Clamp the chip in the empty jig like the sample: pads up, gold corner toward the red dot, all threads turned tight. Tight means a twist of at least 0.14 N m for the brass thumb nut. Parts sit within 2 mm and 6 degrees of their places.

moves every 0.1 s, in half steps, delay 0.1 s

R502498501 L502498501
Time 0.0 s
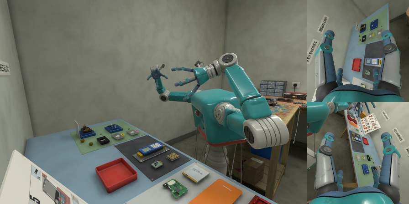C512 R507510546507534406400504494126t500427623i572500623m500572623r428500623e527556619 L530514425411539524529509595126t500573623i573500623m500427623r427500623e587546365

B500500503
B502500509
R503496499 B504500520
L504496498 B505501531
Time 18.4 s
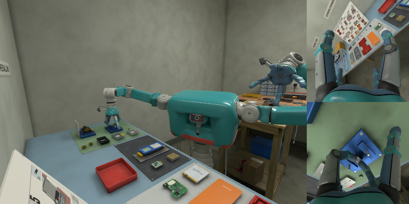C512 R432582487500600500579500561010t500488611i587500616m500511612r412500616e446536557 L609514389429539441439509579126t500573623i573500623m500427623r427500623e691546401

R500498500
hold
hold
R502504501500502500500
R504508500
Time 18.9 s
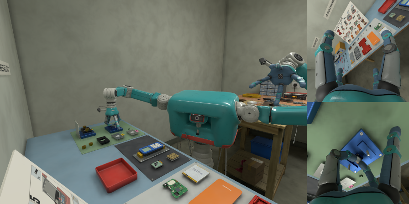C512 R432583487500600500579500561010t500488611i587500616m500511612r412500616e446536557 L609514389429539441439509579126t500573623i573500623m500427623r427500623e691546401

R503506499500502500500
R502504501
hold
hold
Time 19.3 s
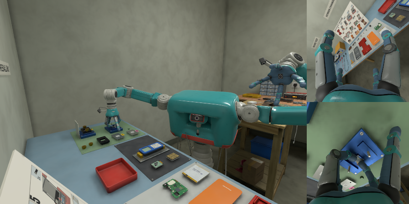C512 R432584487500600500580500560010t500488611i587500616m500511611r412500616e446536557 L609514389429539441439509579126t500573623i573500623m500427623r427500623e691546401

hold
R500500500502500501500t500502499m500497498
Rt500500501m500499500
R500498500502500501500t500498500m500502500
Rt500497500m500503500
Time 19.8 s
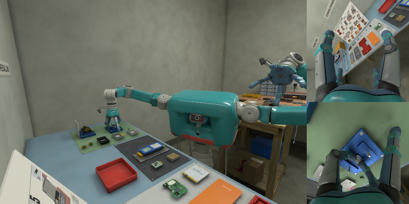C512 R432584487499600500580500560010t500488611i587500616m500511611r412500616e446537557 L609514389429539441439509579126t500573623i573500623m500427623r427500623e691546401

R502496501t500495500m500505500
R502492501t500491501i503500498m500509500r498500498
R502486501t500484500i505500496m500516500r495500496
R500480500500502500500t500483504m500522507r494500495
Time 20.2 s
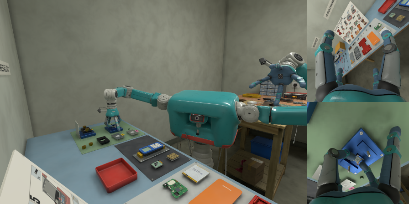C512 R432583487499600501580500560024t500480612i588500616m500517611r412500615e446536557 L609514389429539441439508579126t500573623i573500623m500427623r427500623e691546401

R503478495497510501500t500478511m500525512r494500495
R508482486495520501500t500480511i503500497m500520510r495500496
R513486477493530505500m500515506
R516488472490540510500i504500497m500508502e500492496
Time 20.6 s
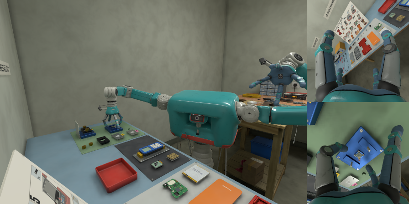C512 R433580485498600498586502551075t500455622i589500615m500543622r405500609e445536556 L609514389429539441439509579126t500573623i573500623m500427623r427500623e691546401

R518490469482548515500t500498500
R520492465476552518500m500502500
R521494464475554516500t500499500i503500497
R521494459475558511500t500499500i503500497
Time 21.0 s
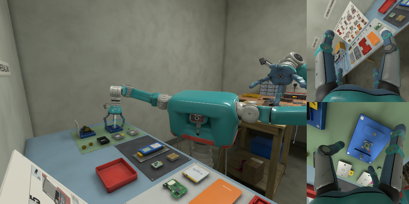C512 R437579477485598487597517516084t500452623i592500612m500549624r404500609e445535555 L609514389429539441439509579126t500573623i573500623m500427623r427500623e691546401

R522494457482560499500i503500497
R521496456489560487500i506500495
R518498457499560478500
R519498460506556473500i503500497
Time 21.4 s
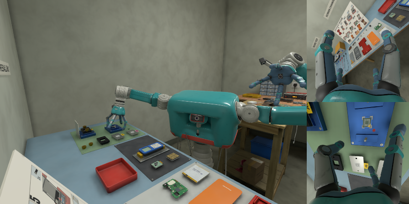C512 R441578467481597484595513470085t500451623i593500611m500549623r404500609e442538544 L609514389429539441439509579126t500573623i573500623m500427623r427500623e691546401

R518500462511552474500i502500498
R516502465511548476500
R514502471509542484500i503500497
R511502476505534491500e501498466
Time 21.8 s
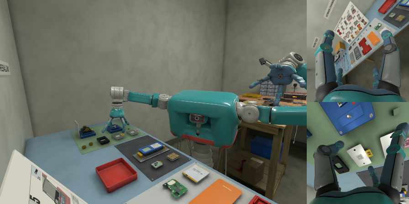C512 R445579460495600495580501440085t500451623i594500610m500549623r404500609e441540533 L609514389429539441439509579126t500573623i573500623m500427623r427500623e691546401

R508506486502524497500
R505506491500514500500i502500498
hold
R502498501500502500500
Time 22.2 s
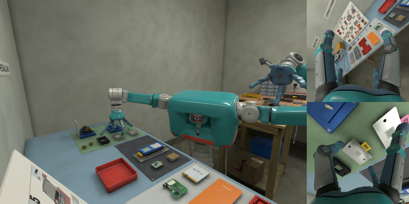C512 R447580456498600498567500426085t500451623i594500610m500549623r404500609e441541527 L609514389429539441439509579126t500573623i573500623m500427623r427500623e691546401

hold
hold
Ri502500498
hold
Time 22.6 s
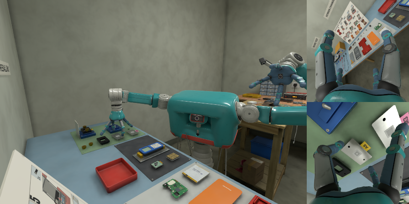C512 R447580457498600499567500425085t500451623i594500611m500549623r404500609e441541528 L609514389429539441439509579126t500573623i573500623m500427623r427500623e691546401

hold
R499498502i502500498
hold
hold
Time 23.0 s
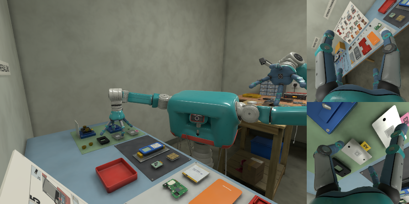C512 R447580457498600498567500426085t500451623i593500612m500549623r404500609e441541528 L609514389429539441439509579126t500573623i573500623m500427623r427500623e691546401

Ri502500498
hold
R502502501i502500498
R500512500i505500496
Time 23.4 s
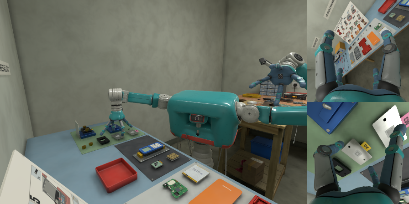C512 R447580457498600498567500426085t500451623i592500613m500549623r404500609e441541528 L609514389429539441439509579126t500573623i573500623m500427623r427500623e691546401

R500520500
R501522503
R501518503
R502512501
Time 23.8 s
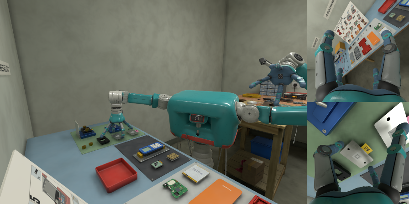C512 R447584457498600499567500426085t500451623i595500610m500549623r404500609e441542528 L609514389429539441439509579126t500573623i573500623m500427623r427500623e691546401

hold
hold
R499498502
hold
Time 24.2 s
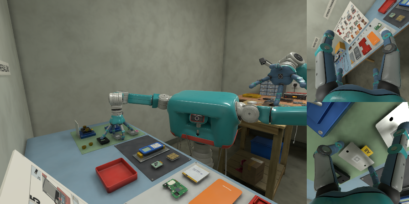C512 R447586457498600498567500426085t500451623i596500609m500549623r404500609e441543528 L609514389429539441439509579126t500573623i573500623m500427623r427500623e691546401

hold
R500496500t500504500m500495500
hold
Rt500504500
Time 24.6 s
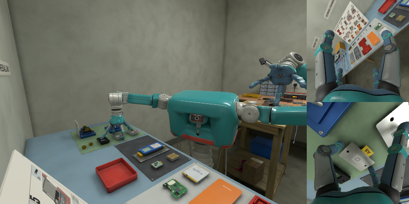C512 R447586457498600498567500426082t500452623i596500609m500548623r404500609e441543528 L609514389429539441439509579126t500573623i573500623m500427623r427500623e691546401

Rt500504500m500495499
Rt500501500m500499500
Rt500502500i499500500m500496500r501500501
Ri498500501m500497500r502500502
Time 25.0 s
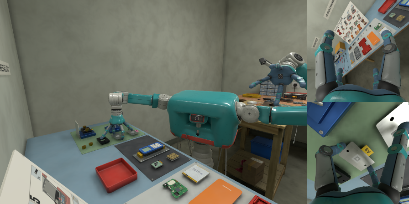C512 R447586457498600498567500426077t500455623i596500609m500545623r404500609e441543528 L609514389429539441439509579126t500573623i573500623m500427623r427500623e691546401

Rt500503500i498500502m500496500r503500502
hold
Rr501500501
Ri501500499r503500502
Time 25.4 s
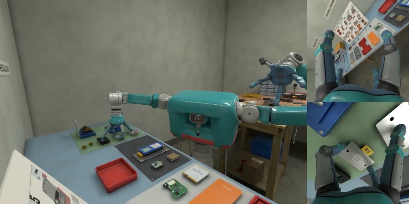C512 R447586456498600498567500426075t500455623i592500612m500544623r407500611e441543528 L609514389429539441439509579126t500573623i573500623m500427623r427500623e691546401

hold
hold
R499494502i499500501r501500501
R499490502
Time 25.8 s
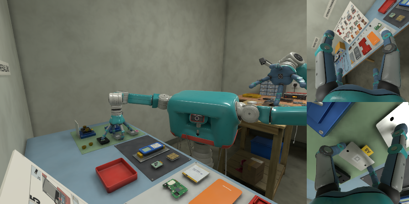C512 R447586457498600499567500426075t500456623i593500612m500544623r410500613e441543528 L609514389429539441439509579126t500573623i573500623m500427623r427500623e691546401

R502482501
R501476503i500500499
R494472515499502502500
R486468531
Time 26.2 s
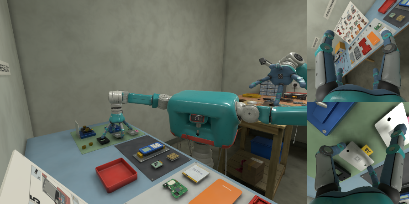C512 R446583457498600498567500426075t500456623i592500612m500544623r410500614e441542528 L609514389429539441439509579126t500573623i573500623m500427623r427500623e691546401

R479468548500504500500
R476470558
R479478553500504500500
R484484539
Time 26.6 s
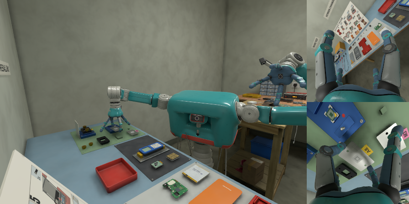C512 R442577467498600498565500424075t500456623i589500615m500544623r410500614e442538540 L609514389429539441439509579126t500573623i573500623m500427623r427500623e691546401

R491492520
hold
hold
hold
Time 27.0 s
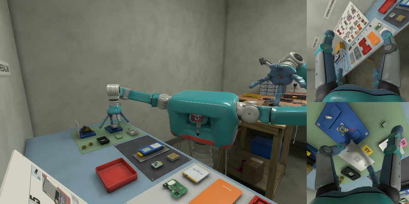C512 R440576471498600498564500423075t500456623i589500615m500544623r410500614e442537542 L609514389429539441439509579126t500573623i573500623m500427623r427500623e691546401

R499490506
R494484518500502500500
R484484535
R477488552500504500500
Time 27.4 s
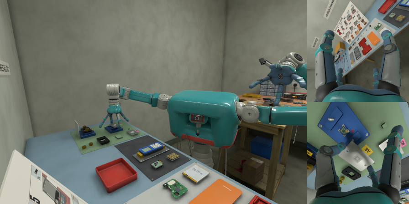C512 R439574473498600498563500423075t500456623i589500615m500544623r410500614e443536546 L609514389429539441439508579126t500573623i573500623m500427623r427500623e691546401

R474496561
R475506559500504500500
R483512541
R491512523
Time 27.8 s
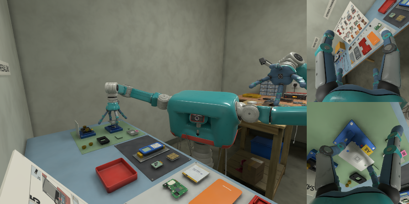C512 R433574486497600498561500421075t500456623i589500615m500544623r410500614e446534557 L609514389429539441439509579126t500573623i573500623m500427623r427500623e691546401

R497508510
R498504503
R500502500
hold
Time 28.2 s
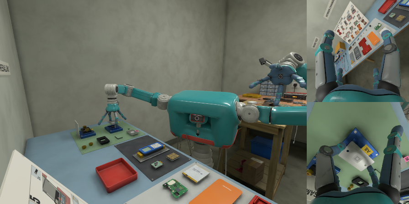C512 R432576487497600498561500421075t500456623i589500615m500544623r410500614e447534558 L609514389429539441439509579126t500573623i573500623m500427623r427500623e691546401

R502500501
hold
hold
hold
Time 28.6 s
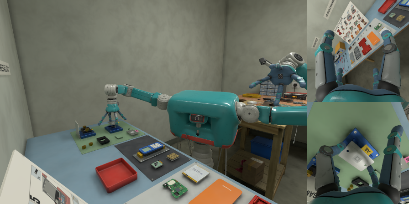C512 R432577487497600498561500421075t500456623i589500615m500544623r410500614e447534558 L609514389429539441439509579126t500573623i573500623m500427623r427500623e691546401

R500498500
R501500498500502500500
R503502499
R502502501
R501502503
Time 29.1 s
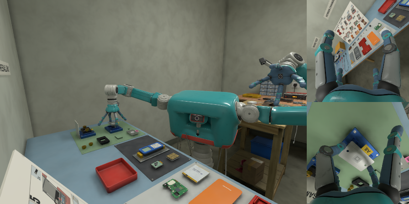C512 R433578487497600499561500420075t500456623i589500615m500544623r410500614e447534558 L609514389429539441439509579126t500573623i573500623m500427623r427500623e691546401

hold
R500500500
hold
hold
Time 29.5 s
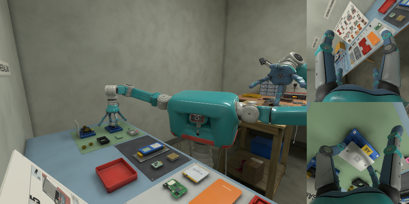C512 R433578487497600499561500420075t500456623i589500615m500544623r410500614e447534558 L609514389429539441439509579126t500573623i573500623m500427623r427500623e691546401

hold
hold
hold
hold
R502498501
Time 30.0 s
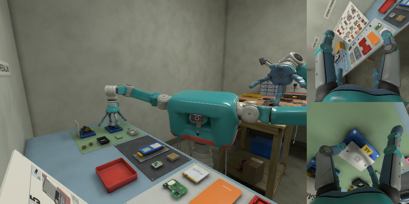C512 R433578487497600499561500420075t500456623i589500615m500544623r410500614e447534558 L609514389429539441439509579126t500573623i573500623m500427623r427500623e691546401

hold
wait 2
R500500500
R500502500
R502506501
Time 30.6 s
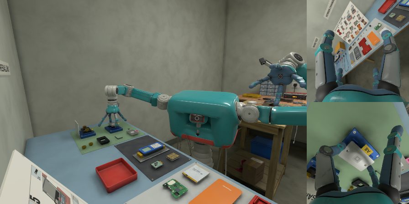C512 R433579487497600499561500420075t500456623i589500615m500544623r410500614e447535558 L609514389429539441439509579126t500573623i573500623m500427623r427500623e691546401

R502508501
R501510503
R499510502
R499506502
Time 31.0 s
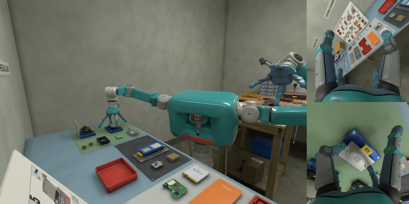C512 R433581487497600499561500420075t500456623i589500615m500544623r410500614e447535558 L609514389429539441439509579126t500573623i573500623m500427623r427500623e691546401

R502504501
hold
hold
hold
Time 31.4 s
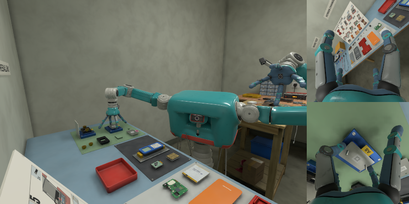C512 R433582487497600498561500420075t500456623i589500615m500544623r410500614e447535559 L609514389429539441439509579126t500573623i573500623m500427623r427500623e691546401

Rt500498501i501500499m500501501r503500502
R500498500500498500500t500487502i495500503m500509502r508500505
Rt500478501i490500506m500521502r513500508
Rt500477499i487500507m500524500r514500508
Rt500484498i491500504r511500505
Ri496500501m500512498
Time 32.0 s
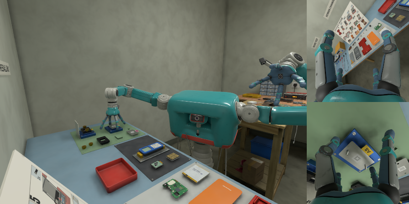C512 R433582487498600498561500421118t500433625i574500624m500564625r423500621e447535558 L609514389429539441439509579126t500573623i573500623m500427623r427500623e691546401

Ri501500498m500506498
Rt500499500i503500498
R502494501t500504499i499500497m500497499r504500500
R502486501t500512500i492500497m500489500r512500500
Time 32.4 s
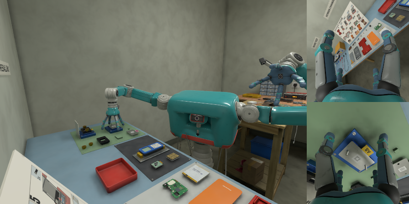C512 R433582487497600499561500421126t500428624i569500626m500572623r428500623e447535558 L609514389429539441439509579126t500573623i573500623m500427623r427500623e691546401

R501474498m500488500r512500500
R499456486499494502500t500510500i495500498m500489500r511500500
R497444468495484504500t500507500i492500499m500489500r511500500
R497450445489470519500t500506500i490500500m500496500r505500500e491492467
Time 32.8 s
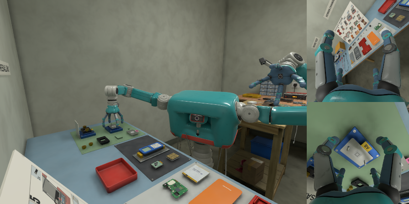C512 R433577486497600498563500422107t500440624i561500624m500560623r440500623e446535557 L609514389429539441439509579126t500573623i573500623m500427623r427500623e691546401

R498466423481460533500t500505500i496500500m500496500r504500500e490496464
R498488411483454534500t500505500i496500500m500496500r504500500
R496508407493452524500t500498500i495500500m500494500r506500500
R492518405511452502500t500509500i479500498m500479498r521500498
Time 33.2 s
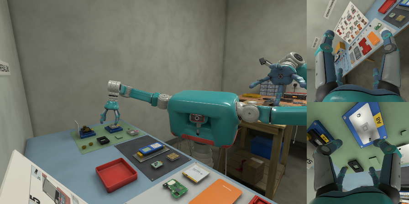C512 R432570470481597485581507442093t500447624i554500624m500553623r447500623e444535548 L609514389429539441439509579126t500573623i573500623m500427623r427500623e691546401

R491524407527454481500t500502500i499500500m500499500r501500500
R493526415528460475500t500512499i487500499m500487499r513500499
R496524431524466479500t500498499i509500500m500509500r491500500
R499518453514476487500
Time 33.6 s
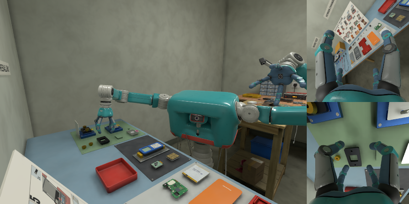C512 R430576450493600494596505473078t500452624i544500623m500543623r457500623e441541523 L609514389429539441439508579126t500573623i573500623m500427623r427500623e691546401

R500512472506484494500
R500504488r495500500
R499498497
hold
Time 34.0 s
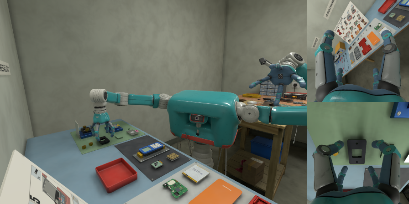C512 R430579443500600501599500487087t500450623i550500623m500550623r450500623e443543511 L609514389429539441439509579126t500573623i573500623m500427623r427500623e691546401

hold
R499508502
R497520501
R497524501
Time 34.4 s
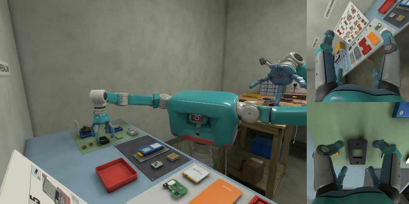C512 R429581443500600500599500486087t500450623i551500623m500550623r450500623e443544511 L609514389429539441439509579126t500573623i573500623m500427623r427500623e691546401

R500522500
R502514501
R501506503
R501500503
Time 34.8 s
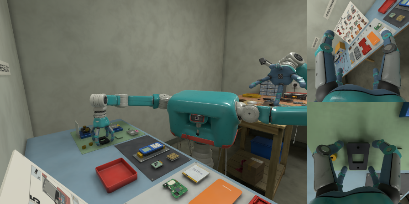C512 R429585443500600500599500486087t500450623i551500623m500550623r450500623e443546512 L609514389429539441439508579126t500573623i573500623m500427623r427500623e691546401

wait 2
Rt500506500i495500500m500495500r505500500
hold
Rt500506500i495500500m500495500r505500500
Rt500505500i495500500m500495500r505500500
